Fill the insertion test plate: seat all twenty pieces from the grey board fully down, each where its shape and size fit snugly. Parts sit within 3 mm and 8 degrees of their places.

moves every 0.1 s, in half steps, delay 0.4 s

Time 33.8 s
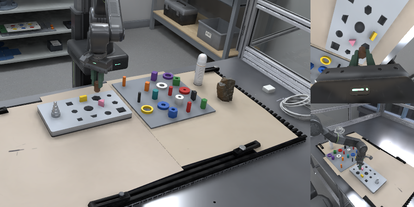C533 R457702577500600501410499543021e459596656

R476528469
R492522491498502499500
R500512500
hold
hold
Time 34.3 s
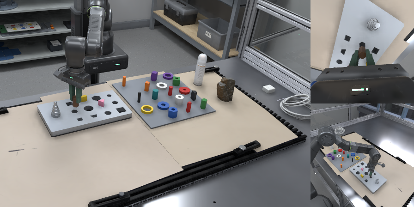C533 R443710559500600501412499547021e453609641

R502498504
hold
R502504504499500502500
R502508504
R502510504
R500508503
R500506503
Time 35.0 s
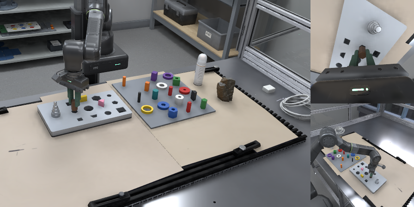C533 R443712559500600500412500548021e453610641

R500506503
R500510503
R502516501
R502520501
R500518503
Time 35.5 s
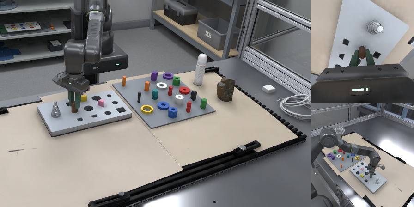C533 R443714559500600500412500548021e453611640

R500508503
hold
hold
R500500503502500501510
hold
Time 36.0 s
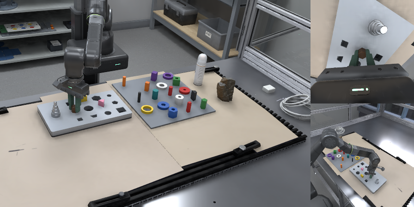C533 R443719559500600500412500548021e453613638

hold
hold
hold
hold
hold
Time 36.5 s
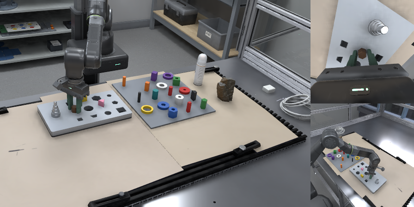C533 R443719559499600500412499548031e453613638

hold
R502496504
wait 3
R502482501
R503468503500500500503
R509460511498498499500
R523464522
R549468544500496500500
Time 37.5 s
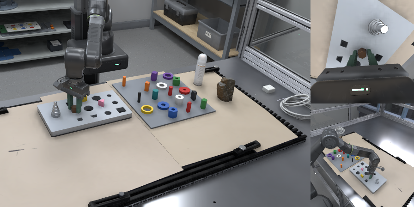C533 R443718559499600501412499548031e453612639

R575474566500494500500
R591476582500492500500
R595480586500492500500
R598486588500492500500
R598490588500492500500
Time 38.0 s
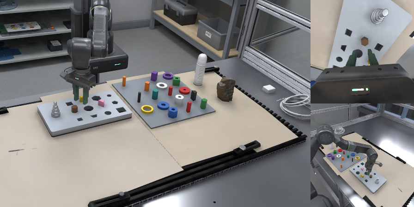C533 R453709567500600500411500545034e458603648

R598492588501492498500
R598492588501492498500
R598496588501492498500
R597498587501490498500
R595500586501492498500
